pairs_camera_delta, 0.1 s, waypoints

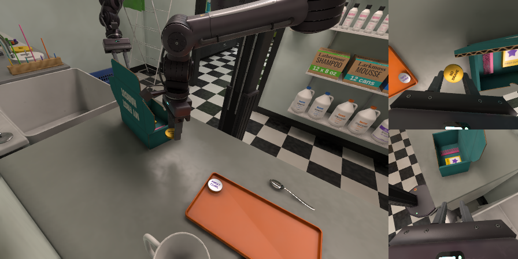R -325 -287 840, 24 96 15, -83 28 -48, 30. L -64 5 589, -11 78 61, -42 -60 68, 46. Base. Camera 475, 9 -78 -62

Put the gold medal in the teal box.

R: position x=+0 y=+0 z=-1 rotation rx=+0.1 ry=+0.4 rz=+0.5 | L: position x=-33 y=-43 z=+32 rotation rx=+1.4 ry=-6.4 rz=-5.5 grip=-8 | base forward=+0 left=-1 turn_left=+0.0
